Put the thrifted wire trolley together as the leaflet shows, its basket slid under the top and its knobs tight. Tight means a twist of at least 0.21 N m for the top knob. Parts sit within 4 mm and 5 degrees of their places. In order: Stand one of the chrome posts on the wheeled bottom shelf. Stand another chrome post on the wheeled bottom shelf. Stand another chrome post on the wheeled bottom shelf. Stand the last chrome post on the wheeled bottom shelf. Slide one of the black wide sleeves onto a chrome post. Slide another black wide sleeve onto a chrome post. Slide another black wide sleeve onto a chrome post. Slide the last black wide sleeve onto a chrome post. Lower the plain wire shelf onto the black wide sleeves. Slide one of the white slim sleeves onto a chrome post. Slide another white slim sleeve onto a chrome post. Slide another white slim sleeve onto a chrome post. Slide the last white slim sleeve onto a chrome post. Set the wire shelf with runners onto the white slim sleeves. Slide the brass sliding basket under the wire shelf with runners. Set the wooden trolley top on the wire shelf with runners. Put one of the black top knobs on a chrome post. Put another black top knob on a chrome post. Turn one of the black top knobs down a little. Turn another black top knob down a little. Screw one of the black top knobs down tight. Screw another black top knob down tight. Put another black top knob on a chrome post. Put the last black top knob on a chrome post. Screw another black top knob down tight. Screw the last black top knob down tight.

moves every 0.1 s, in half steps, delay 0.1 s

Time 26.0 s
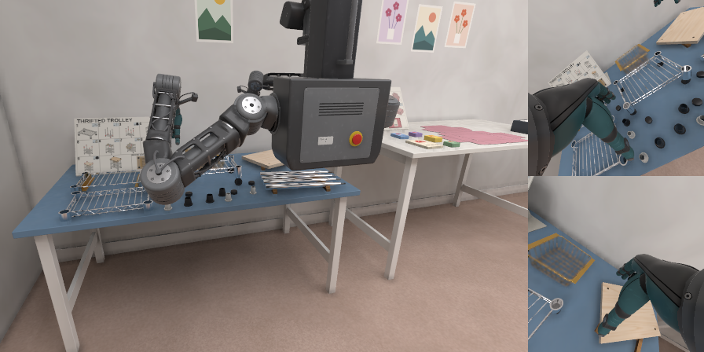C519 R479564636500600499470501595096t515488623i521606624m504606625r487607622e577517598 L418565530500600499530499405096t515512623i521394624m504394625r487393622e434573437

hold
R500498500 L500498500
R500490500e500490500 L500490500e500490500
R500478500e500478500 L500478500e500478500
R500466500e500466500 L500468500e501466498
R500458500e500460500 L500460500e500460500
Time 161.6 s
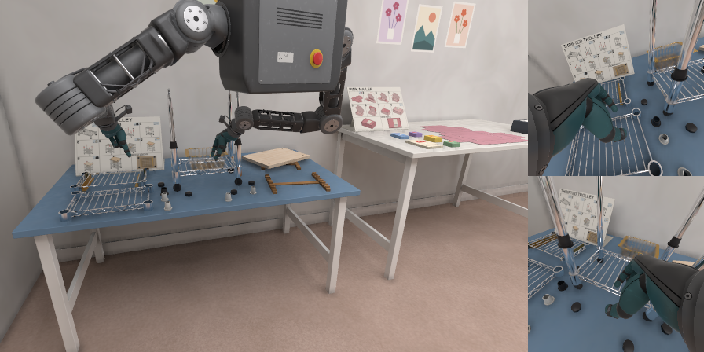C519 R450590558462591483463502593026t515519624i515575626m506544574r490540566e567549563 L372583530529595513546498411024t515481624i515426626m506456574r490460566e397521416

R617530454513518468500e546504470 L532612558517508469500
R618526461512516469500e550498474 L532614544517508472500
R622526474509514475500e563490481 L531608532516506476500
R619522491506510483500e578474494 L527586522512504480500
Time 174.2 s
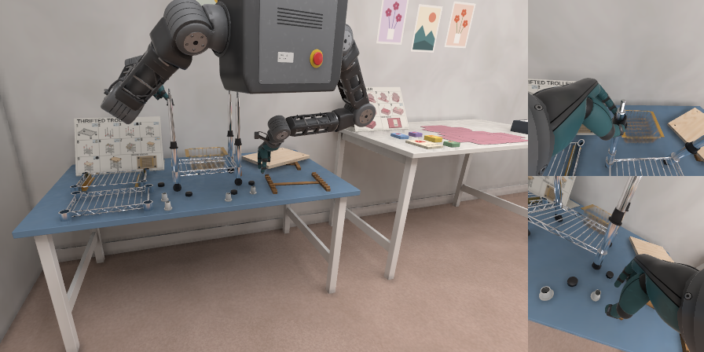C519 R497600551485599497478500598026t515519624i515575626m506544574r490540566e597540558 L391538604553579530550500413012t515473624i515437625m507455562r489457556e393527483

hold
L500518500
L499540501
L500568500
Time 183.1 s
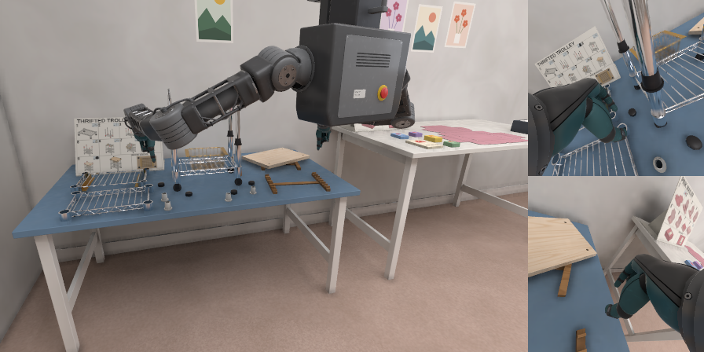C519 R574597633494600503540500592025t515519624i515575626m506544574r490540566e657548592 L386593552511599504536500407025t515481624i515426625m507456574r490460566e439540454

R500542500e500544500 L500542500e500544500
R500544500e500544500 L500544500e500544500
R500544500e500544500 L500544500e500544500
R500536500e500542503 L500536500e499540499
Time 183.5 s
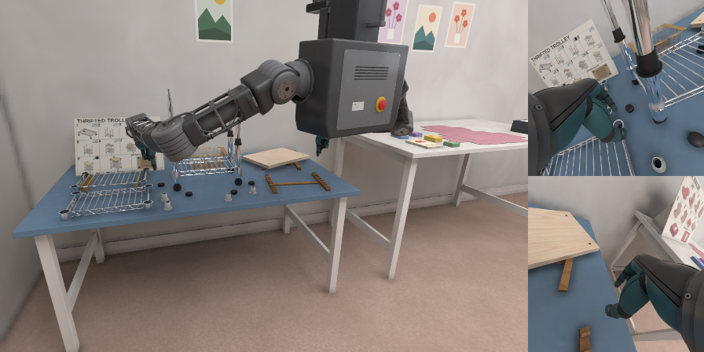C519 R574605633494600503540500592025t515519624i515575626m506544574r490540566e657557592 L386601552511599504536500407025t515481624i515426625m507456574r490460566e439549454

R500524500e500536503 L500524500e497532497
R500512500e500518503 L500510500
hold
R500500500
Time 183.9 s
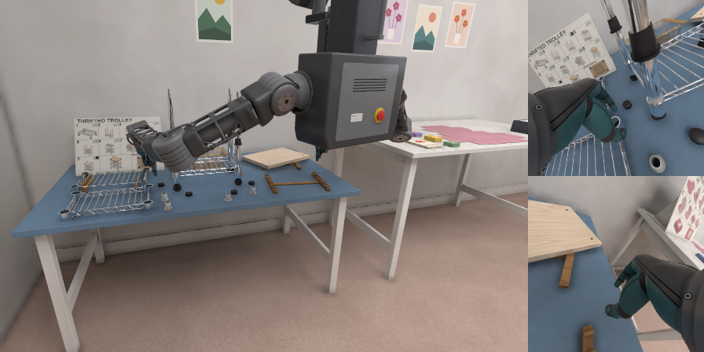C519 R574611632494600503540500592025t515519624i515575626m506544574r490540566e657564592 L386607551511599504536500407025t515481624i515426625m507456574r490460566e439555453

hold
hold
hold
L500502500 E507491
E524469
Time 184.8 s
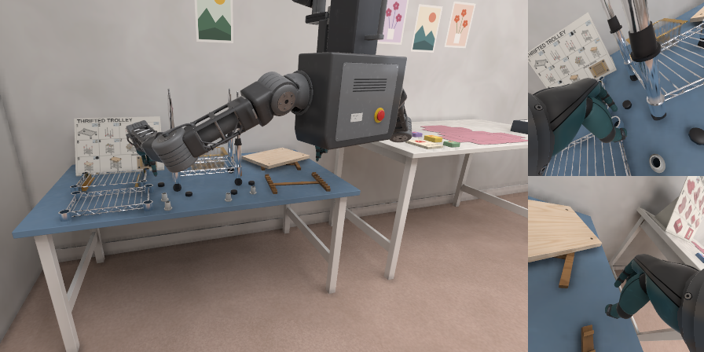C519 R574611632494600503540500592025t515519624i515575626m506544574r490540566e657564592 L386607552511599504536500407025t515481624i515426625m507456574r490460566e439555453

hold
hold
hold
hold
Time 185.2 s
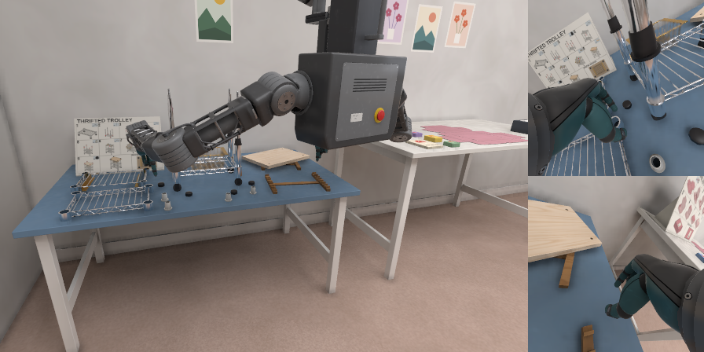C519 R574611632494600503540500592025t515519624i515575626m506544574r490540566e657564592 L386607552511599504536500407025t515481624i515426625m507456574r490460566e439555453

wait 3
L501500502e490478494
Le480456492
L498498501e479446491
Le483452493
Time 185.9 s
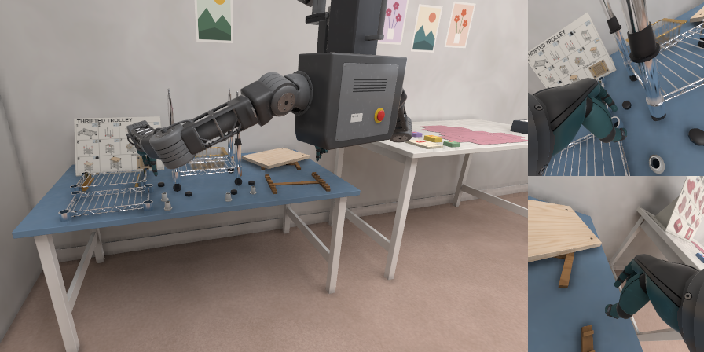C519 R574611633494600503540500592025t515519624i515575626m506544574r490540566e657564592 L386607552511599504536500407025t515481624i515426625m507456574r490460566e437551453

Le486456494
L503500501e486460499
Le488462499
Le489464501
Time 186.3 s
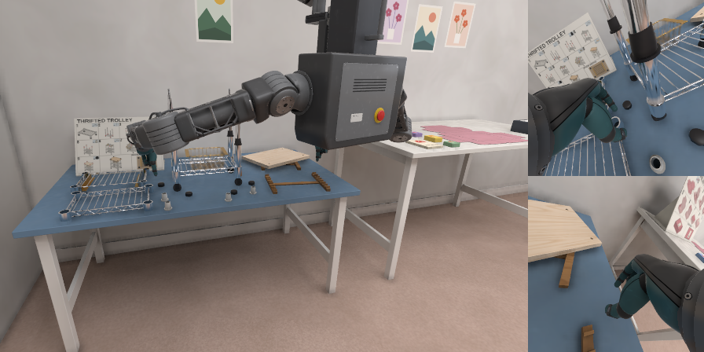C519 R574611632494600503540500592025t515519624i515575626m506544574r490540566e657564592 L386607552511599504537500407025t515481624i515426625m507456574r490460566e434542452

Le490468503
Le491472505
L501500502e492476506
Le494478506
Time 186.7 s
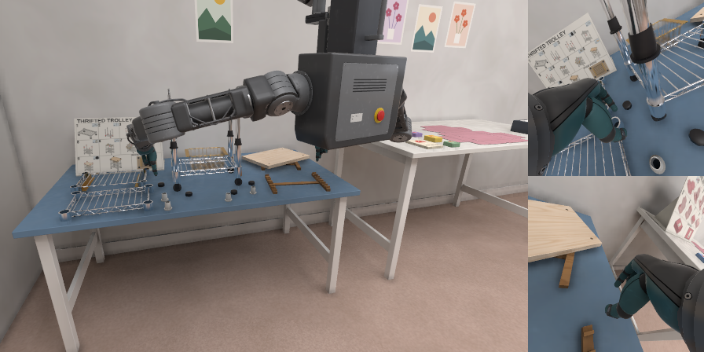C519 R574611632494600503540500592025t515519624i515575626m506544574r490540566e657564592 L386607551511599504537500407025t515481624i515426625m507456574r490460566e432535452

Le494476506
Le494476506
Le494476506
Le496478505
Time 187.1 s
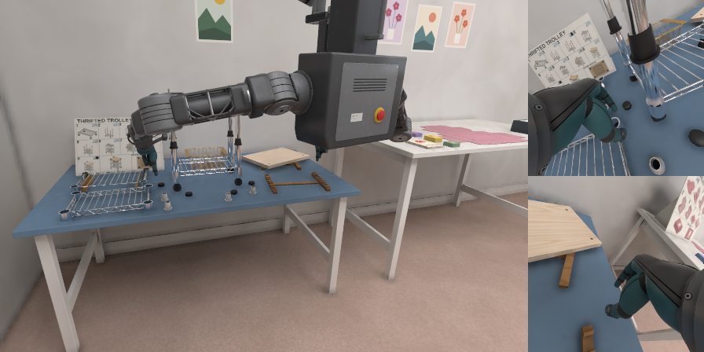C519 R574611633494600503540500592025t515519624i515575626m506544574r490540566e657564592 L386607552511599504537500407025t515481624i515426625m507456574r490460566e431531453

Le495480507
Le494480510
Le494480510
L501500502e497478506
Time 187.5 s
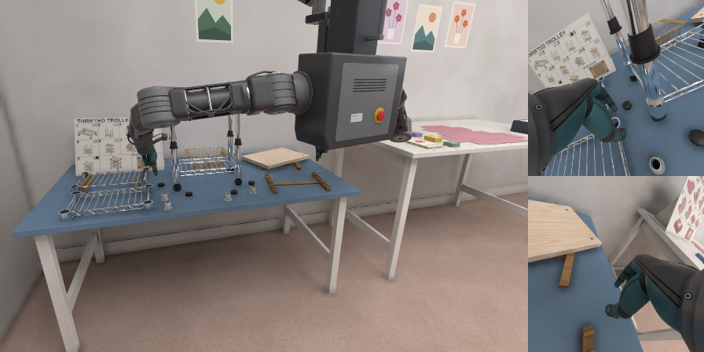C519 R574611633494600503540500592025t515519624i515575626m506544574r490540566e657564592 L386607551511599504537500407025t515481624i515426625m507456574r490460566e430526454

Le496480509
Le496478509
Le495476512
Le495478512
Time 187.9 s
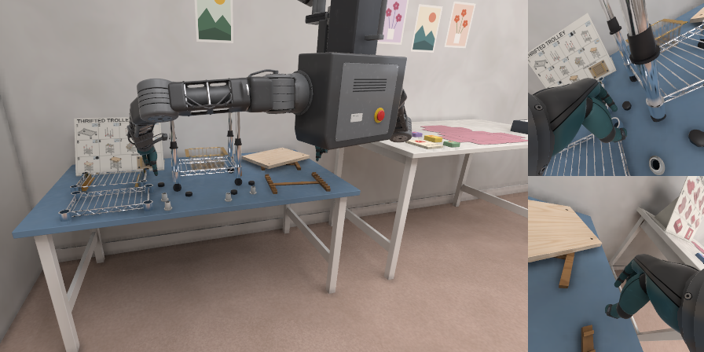C519 R574611633494600503540500592025t515519624i515575626m506544574r490540566e657564592 L386607552511599504537500407025t515481624i515426625m507456574r490460566e429522456

Re500500500 Le498476513
Re500502500 Le497476515
L501500502e498474517
Le499478512
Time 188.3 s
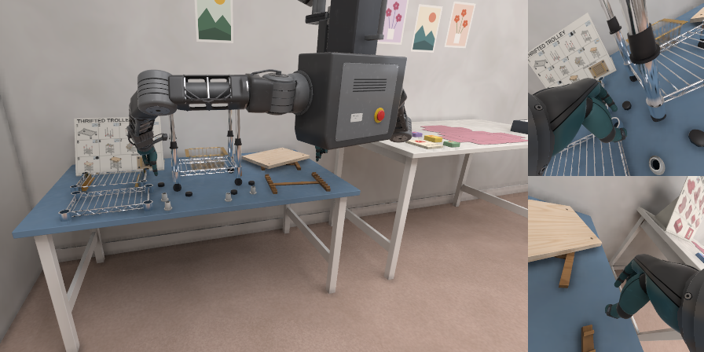C519 R574611632494600503540500592025t515519624i515575626m506544574r490540566e657564592 L386607552511599504537500407025t515481624i515426625m507456574r490460566e428517458

hold
hold
hold
hold
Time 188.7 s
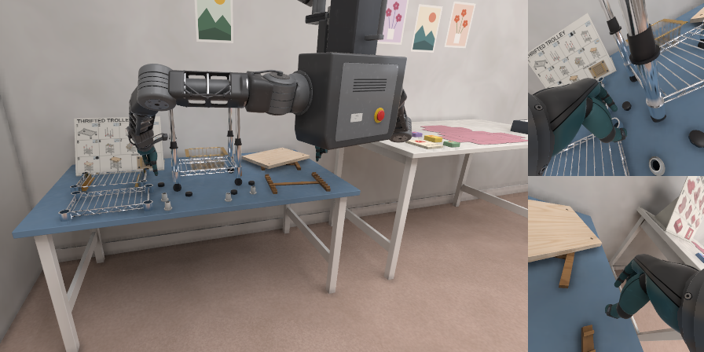C519 R574611632494600503540500592025t515519624i515575626m506544574r490540566e657564592 L386607552511599504537500407025t515481624i515426625m507456574r490460566e428515460

Li500499500
Lt499506501i500492501m499500508r500501503
Lt499516502i502482502m498492528r500501519
Lt500526500i505474500m498466546r498480547
Lt500525498m498443541r497445552
Li504487497m499454523r497439535
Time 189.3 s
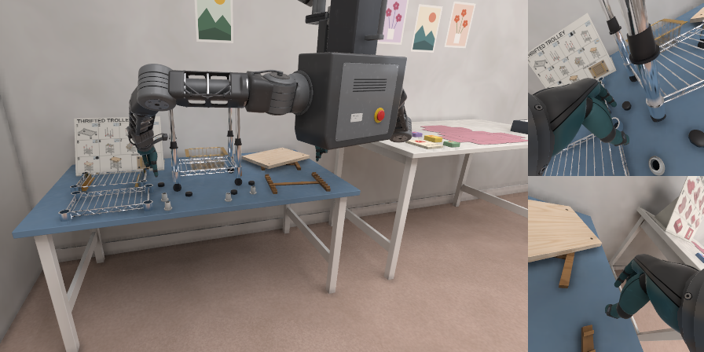C519 R574611632494600503540500592025t515519624i515575626m506544574r490540566e657564592 L386607552511599504537500407053t515496626i517408627m505448604r490461588e428515460

Li502494498m500472504r500453509
Lm500486499r500479498
Lr500491498
Lr500496499
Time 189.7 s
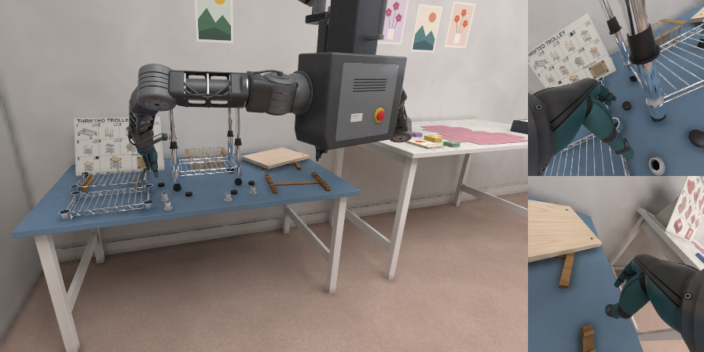C519 R574611633494600503540500592025t515519624i515575626m506544574r490540566e657564592 L386607552511599504537500407096t515512623i521398625m504399625r488397622e428515460

hold
hold
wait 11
L494500480t500491501i500510500m500513500r500512500
L489502458e506518460
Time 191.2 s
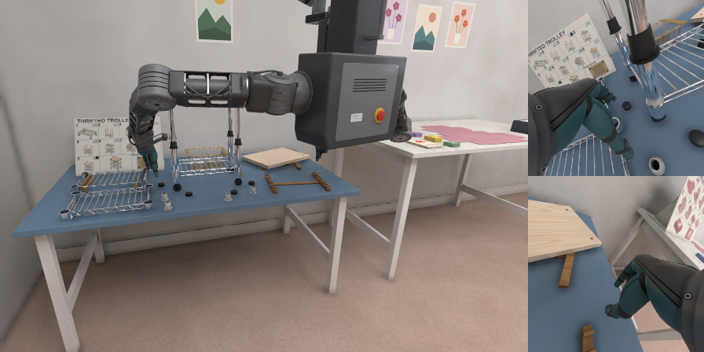C519 R574611633494600503540500592025t515519624i515575626m506544574r490540566e657564592 L386607552511599504537500407096t515511623i521398625m504394625r487394621e428515460

Re500500500 L480506420i500506500r500511500e517532430
L472506393t500495500i500501499e528532417
L463502375500498500500t500495501i500501500m500502500
L459494381500492500500t500499500i500499500m500501500
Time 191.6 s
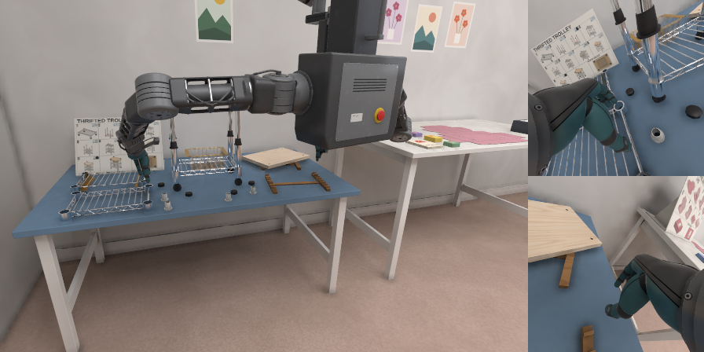C519 R574611632494600503540500592025t515519624i515575626m506544574r490540566e657564592 L382608535511599504537500407080t515501624i521407625m504406625r488406622e431519448

L450476411498476501500t500499500i501500500
L440456443496460502500i500501500
L429432477496444502500i500501500
L423420496494434501500
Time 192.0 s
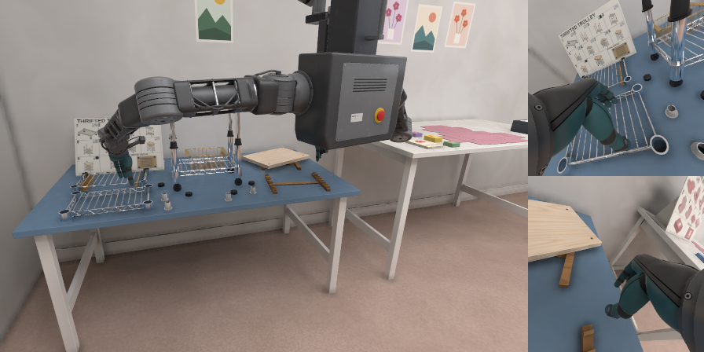C519 R574611632494600503540500592025t515519624i515575626m506544574r490540566e657564592 L371602519509599505554499416077t515500624i521407625m504407625r488407622e436521437

L418412508494428501500
L419414509495426503500
L423434509495426503500
L432466514493426504500
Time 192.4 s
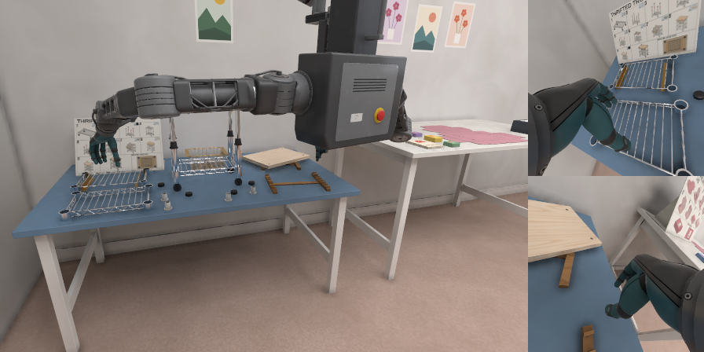C519 R573611633494600503540500592025t515519624i515575626m506544574r490540566e657564592 L355585519506600505587497451077t515499624i521407625m504407625r488407622e435519439

L445524516492426502500e470488584
L458574520492428502500e472494601
L467608520495430503500e471506615
L475614520495434503500
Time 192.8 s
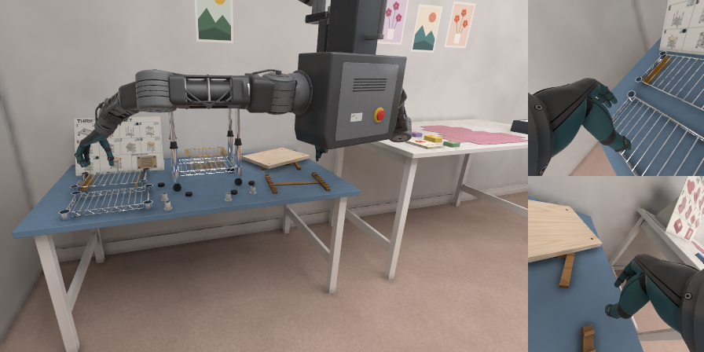C519 R573611632494600503540500592025t515519624i515575626m506544574r490540566e657564592 L344591521502600502600498499077t515499624i521407625m504407625r488407622e430517454

L483596516495448503500
L490568512496466502500
L494536506498482501500
hold
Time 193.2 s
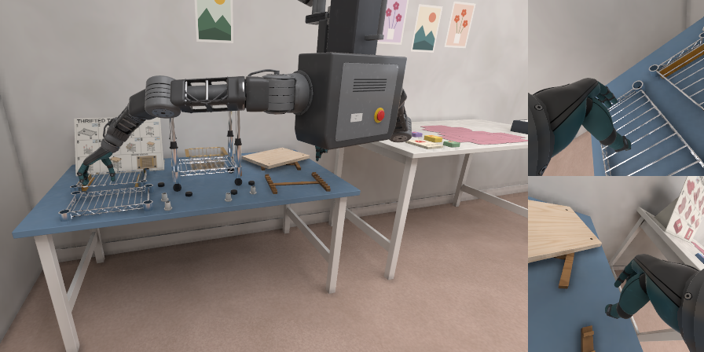C519 R574611633494600503540499592025t515519624i515575626m506544574r490540566e657564592 L340608524500600501595500531077t515499624i521407625m504407625r488407622e427522474

hold
hold
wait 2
L501510497
L500522496
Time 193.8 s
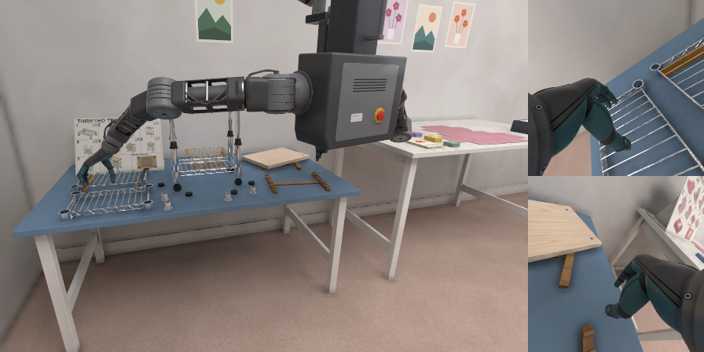C519 R574611633494600503540500592025t515519624i515575626m506544574r490540566e657564592 L340608524500600500595500532077t515499624i521407625m504407625r488407622e427523477

L500542496
L502554495
L502560495
L501554493
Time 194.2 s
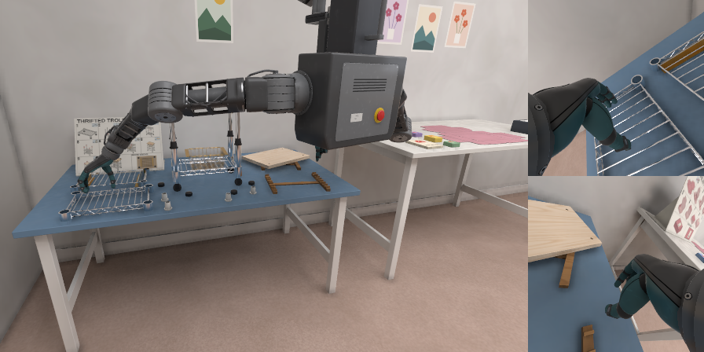C519 R574611632494600503540500592025t515519624i515575626m506544574r490540566e657564592 L340615523500600500595500532077t515499624i521407625m504407625r488407622e427527479

L500544496498502501500
L499534498
L500522500500500500500
L500514500
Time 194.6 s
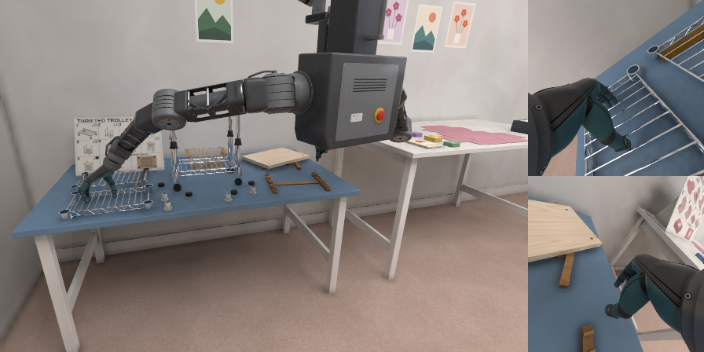C519 R574611632494600503540500592025t515519624i515575626m506544574r490540566e657564592 L340625522500600499595500531077t515499624i521407625m504407625r488407622e429532482

Lm500499500
hold
Lm501497501
hold
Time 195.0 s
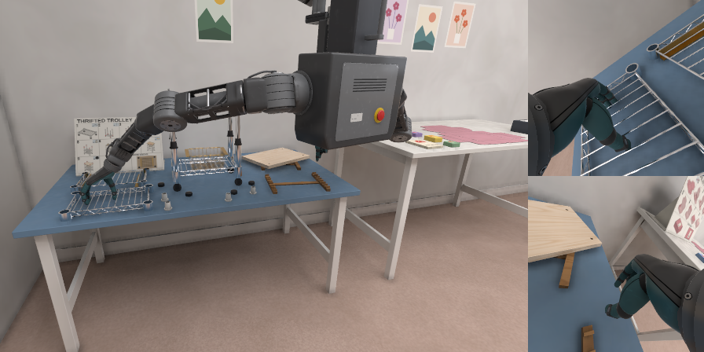C519 R574611633494600503540500592025t515519624i515575626m506544574r490540566e657564592 L340626522499600500595501532076t515499624i521407625m504409625r488407622e429533483

Lm501496501
Lt500495500i500505500m500505500r500505500
L500504500
Li500505500r500505500
Lt500496500i500505500m500505500r500505500
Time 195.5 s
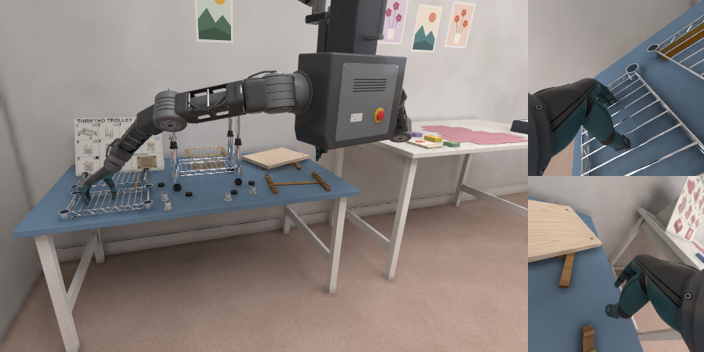C519 R573611633494600503540500592025t515519624i515575626m506544574r490540566e657564592 L340626522499600499595501532070t515496624i521411625m504412625r488410622e429533483

Lt500501500i500505500m501500500r500505500
Lt500499500i500501500r500501500
Lt500491500i500503500m500501500r500501500
Lt501482499i500507500m500503499r500502500
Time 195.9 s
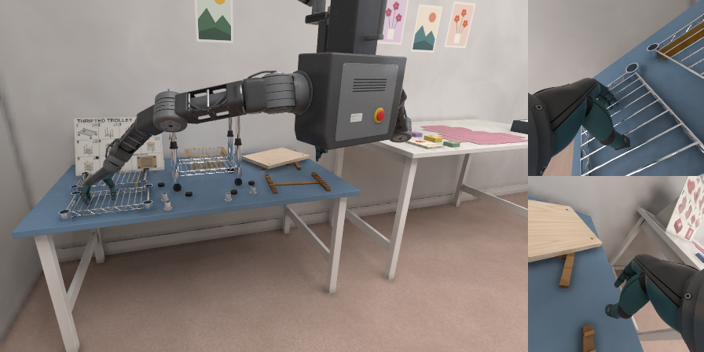C519 R573611632494600503540500592025t515519624i515575626m506544574r490540566e657564592 L340626522500600500595501532066t515496624i521414625m504415625r488413622e429534483

Lt501479499i500511500m500506500r500503500
Li500512500r500504500
Lt501480498i499515499m500508499
hold
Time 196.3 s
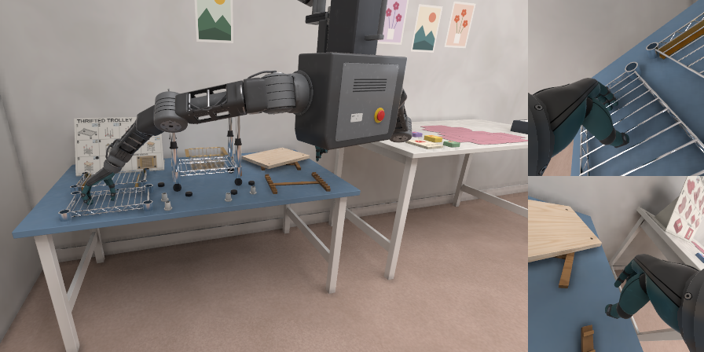C519 R574611632494600503540500592025t515519624i515575626m506544574r490540566e657564592 L340627522500600500595500532061t515491624i521414625m504416626r488412622e429534483

Lr500504500
Lr500504500
L498496501
hold
L498494501
L499490498
L499476498
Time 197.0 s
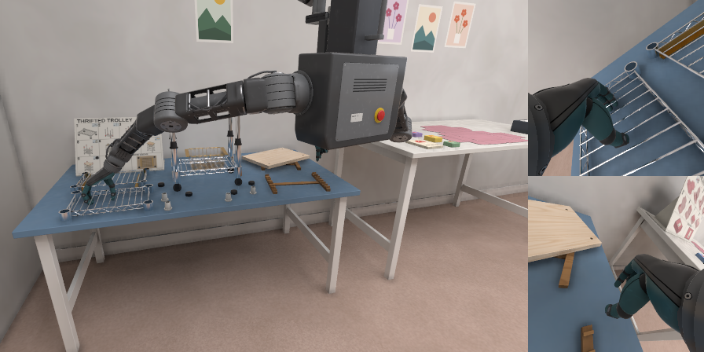C519 R574611632494600503540500592025t515519624i515575626m506544574r490540566e657564592 L340626522500600500595500532059t515491624i521415625m504418625r487414622e429534483

L497456499e493464483
L496434502t500480498m500502500r501504500e491456475
L496418502
L498420501
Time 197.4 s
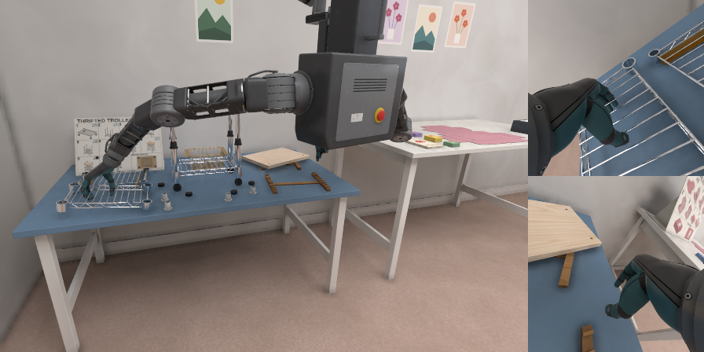C519 R574611632494600503540500592025t515519624i515575626m506544574r490540566e657564592 L340619522500600500595500532056t515490624i521416625m504422624r488416622e428528480

L499436498
L500462500
L501482502
Li500512500r499503500
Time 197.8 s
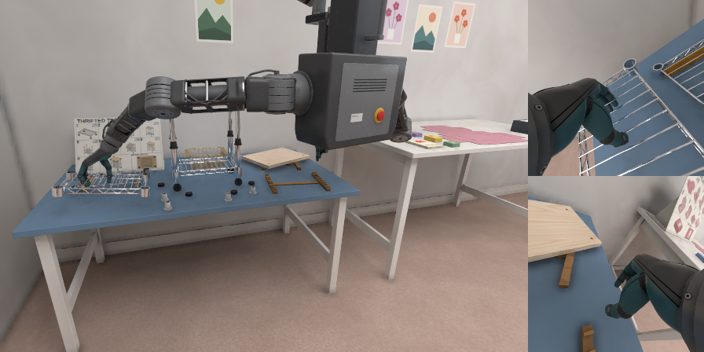C519 R574611632494600503540500592025t515519624i515575626m506544574r490540566e657564592 L340607522500600500595501532056t514489624i521416625m504421625r488417622e427522474

hold
L497496499
hold
R498492501e500490500 L498486501e501486502
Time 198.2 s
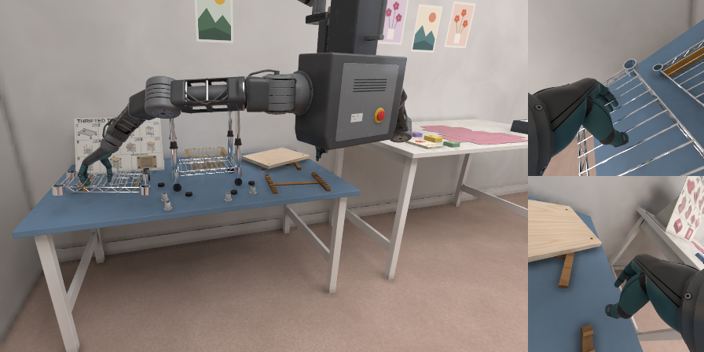C519 R574611632494600503540500592025t515519624i515575626m506544574r490540566e657564592 L340607522500600500595500532056t514489624i521416625m504421625r487417622e427522474

R498476501e500474500 L498472501e501472502
R498458501e500458500 L498454501e500456500
R498446501e500452500 L499444498e501450497
R498442501e501450502 L500438500e500446496
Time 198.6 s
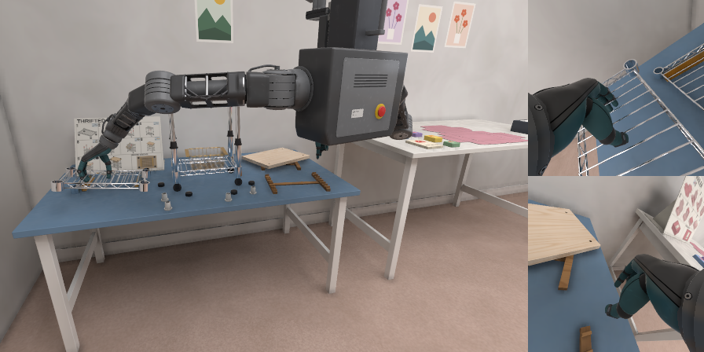C519 R574606633494600503540500592025t515519624i515575626m506544574r490540566e657559592 L340602522500600500595500532056t514489624i521416625m504421625r487417622e427518474

R499446498e501452502 L500442500e501450497
R499454498e500454500 L498452501e500454500
R500458500e500456500 L498456501t502481497r501503499e501456502
R498466501e499458498 L500464500e500458504
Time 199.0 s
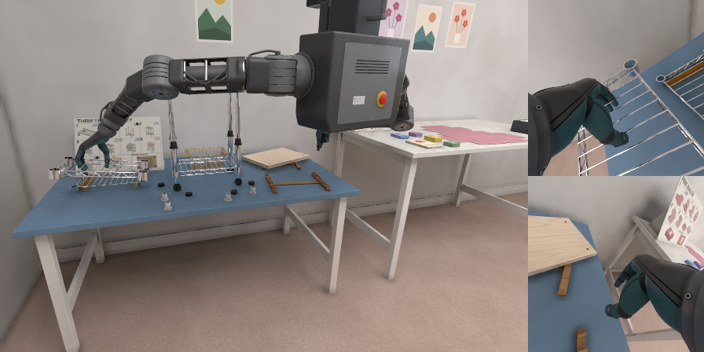C519 R574595632494600503540500592025t515519624i515575626m506544574r490540566e657550593 L340591522500600500595500532056t514489624i521416625m504421625r487417622e427507473

R498478501e499470498 L500476500e500470504
hold
Lt502481498i500513499m500502500
hold
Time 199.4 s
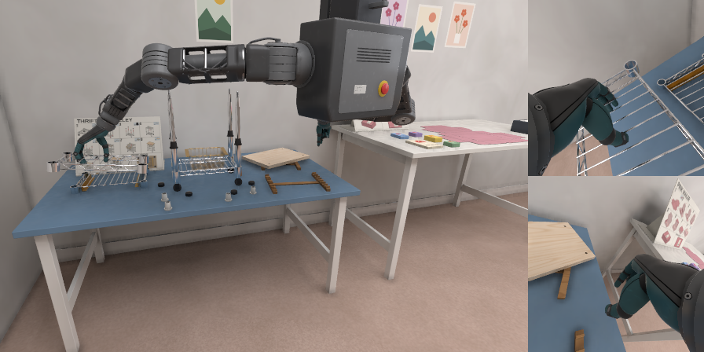C519 R574591633494600503540500592025t515519624i515575626m506544574r490540566e657544592 L340586522500600500595500532056t515489624i521415625m504421625r488418621e427501474

hold
hold
L499480507
L503460514
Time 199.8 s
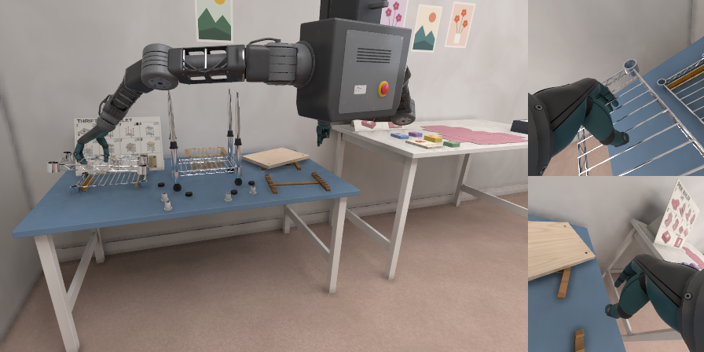C519 R574591633494600503540500592025t515519624i515575626m506544574r490540566e657544592 L340586522500600500595500532055t516489624i521416625m504422625r488418621e427502474

L506430528
L507408539499502498500
L509390547
L510384549e500460513
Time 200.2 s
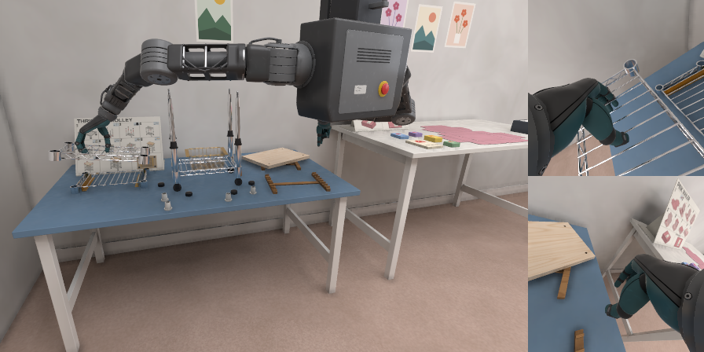C519 R574591632494600503540500592025t515519624i515575626m506544574r490540566e657544592 L341575527500600500595500532055t516489624i521416625m504422625r488419621e427498473

L512382548e503460514
L512382548e503460523
L513384550e507462526
L511382551501502497500e509458534
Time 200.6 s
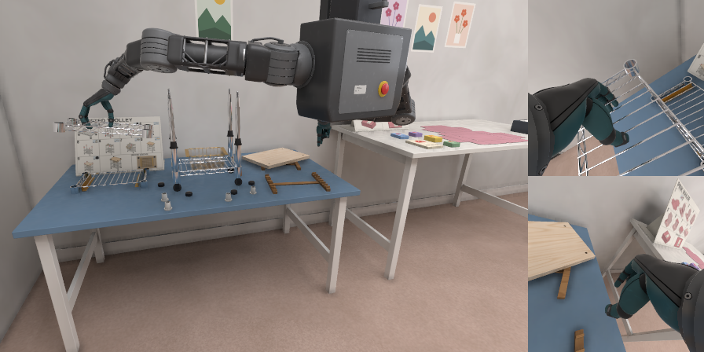C519 R574591632494600503540500592025t515519624i515575626m506544574r490540566e657544592 L344552537500600499595500531055t516489624i521416625m504422625r488419621e427490476

L511384551e509460543
L510382549e513458550
L513386550t500481498e518458554
L517390550
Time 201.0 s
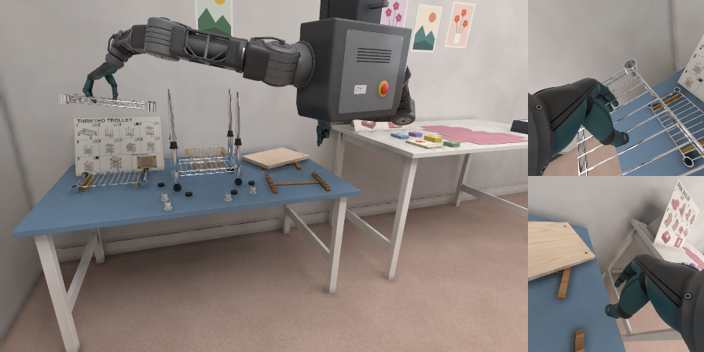C519 R574591632494600503540500592025t515519624i515575626m506544574r490540566e657544592 L346530547501600500595500531055t516489624i521416625m504422625r488419621e429482484

L535408549500502500500
L557430547
L583458544500502500500
L601480546499502498500e504480482
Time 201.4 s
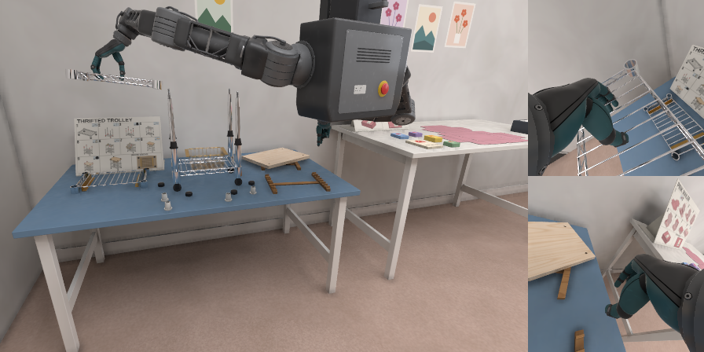C519 R573591633494600503540500592025t515519624i515575626m506544574r490540566e657544592 L353511556500600500595500530055t515490624i521417625m504422625r488419621e432475491

L611492547499504498500e503480485
L614496548e505484493
L615500550e505488504
L612506553e508490519
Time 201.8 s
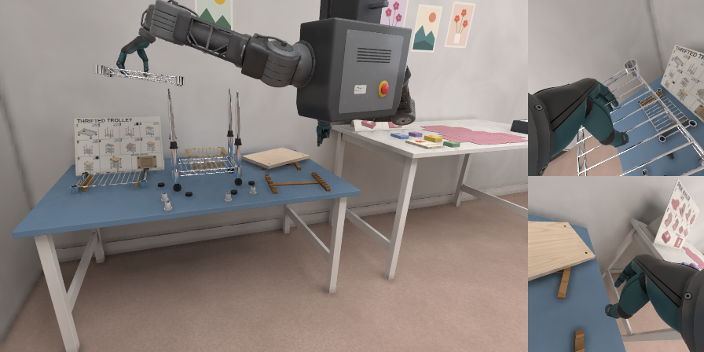C519 R574591633494600503540500592025t515519624i515575626m506544574r490540566e657544592 L374509566500600500596500528055t514490624i521417625m504422625r488419621e432472488

L611508559e510490531
L610510561e513494541
L610510561499502498500e517490548
L607512561e520490550
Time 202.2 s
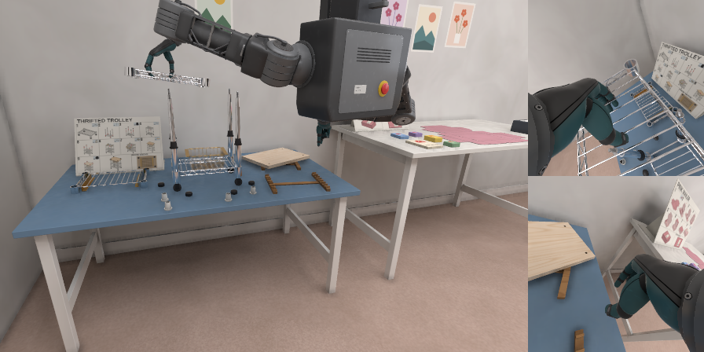C519 R574591632494600503540500592025t515519624i515575626m506544574r490540566e657543592 L396510577500600500596500528055t515490624i521417625m504422625r488419621e434470494

L604510558e523490556
L595508556t502480498m500501499r499502501e523494556
L575506542e519498544
L549504528e514498531
